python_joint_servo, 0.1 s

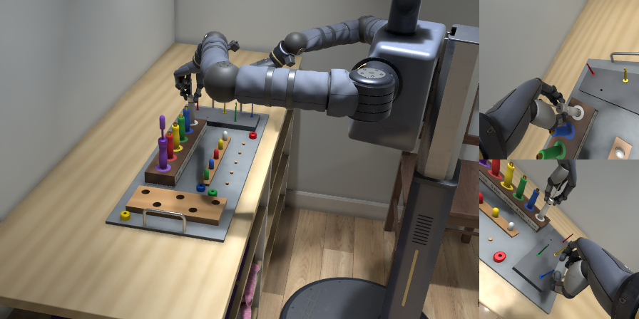R joints 63 64 -74 125 -135 56 -134, 503 -194 103, 12 5 -99, 92 38 13, 12, tips 18 28 106, 17 67 108, 6 43 74, -10 40 66, -22 39 59. L joints 89 16 -92 81 60 -64 50, 635 -16 140, 0 4 -100, -93 36 1, 17, tips 16 -30 124, 23 -62 125, 5 -62 125, -10 -40 61, -21 -40 55. Torso joints 677. Base. Camera -101 1437 854, 31 -81 -50, -92 -39 5
right.servo_j([1.107, 1.120, -1.297, 2.184, -2.348, 0.973, -2.330])
right.gripper.move(0.012)
right.move_thumb(0.018, 0.028, 0.106)
right.move_index(0.017, 0.067, 0.108)
right.move_middle(0.006, 0.043, 0.074)
right.move_ring(-0.010, 0.040, 0.066)
right.move_little(-0.022, 0.039, 0.059)
left.servo_j([1.548, 0.286, -1.603, 1.416, 1.051, -1.118, 0.878])
left.gripper.move(0.017)
left.move_thumb(0.016, -0.030, 0.124)
left.move_index(0.023, -0.062, 0.125)
left.move_middle(0.005, -0.062, 0.125)
left.move_ring(-0.010, -0.040, 0.061)
left.move_little(-0.021, -0.040, 0.055)
torso.move(0.677)
base.move(0.000, 0.000, 0.000)

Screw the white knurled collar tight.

right.servo_j([1.107, 1.120, -1.296, 2.183, -2.346, 0.973, -2.332])
right.gripper.move(0.013)
right.move_thumb(0.018, 0.027, 0.106)
right.move_index(0.017, 0.066, 0.108)
right.move_middle(0.006, 0.044, 0.074)
right.move_little(-0.021, 0.039, 0.059)
left.servo_j([1.525, 0.331, -1.565, 1.348, 1.304, -0.950, 0.330])
left.gripper.move(0.002)
left.move_thumb(0.016, -0.045, 0.120)
left.move_index(0.022, -0.054, 0.123)
left.move_middle(0.006, -0.056, 0.123)
left.move_ring(-0.010, -0.040, 0.058)
left.move_little(-0.021, -0.040, 0.053)
